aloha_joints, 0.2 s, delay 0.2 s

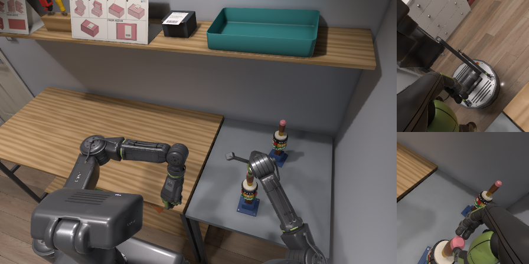R joints 50 42 -33 109 48 -90 44, 533 -205 1041, 0 17 -98, 100 0 0, 20, tips 15 31 124, 24 65 125, 7 66 125, -10 41 63, -21 40 57. L joints 90 20 -93 101 110 -96 -114, 371 53 992, 25 -7 -97, 93 -25 26, 41, tips 15 -19 124, 23 -74 125, 6 -75 125, -10 -40 66, -22 -39 59. Torso joints 464. Base. Camera -56 -301 1889, 62 31 -72, 34 -93 -11
[1.579, 0.357, -1.621, 1.761, 1.916, -1.683, -1.993, 0.42, 0.015, -0.019, 0.124, 0.023, -0.074, 0.125, 0.006, -0.075, 0.125, -0.010, -0.040, 0.066, -0.022, -0.039, 0.059, 0.880, 0.724, -0.584, 1.908, 0.835, -1.565, 0.763, 0.21, 0.015, 0.031, 0.124, 0.024, 0.065, 0.125, 0.007, 0.066, 0.125, -0.010, 0.041, 0.063, -0.021, 0.040, 0.057, 0.464, 0.000, 0.000, 0.000]

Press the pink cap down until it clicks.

[1.579, 0.357, -1.621, 1.761, 1.916, -1.683, -1.992, 0.42, 0.016, -0.019, 0.124, 0.024, -0.074, 0.125, 0.006, -0.075, 0.125, -0.010, -0.040, 0.066, -0.021, -0.039, 0.059, 0.891, 0.729, -0.575, 1.928, 0.845, -1.593, 0.781, 0.73, 0.015, 0.004, 0.124, 0.024, 0.089, 0.125, 0.007, 0.089, 0.125, -0.010, 0.040, 0.066, -0.021, 0.039, 0.060, 0.464, 0.000, 0.000, 0.000]
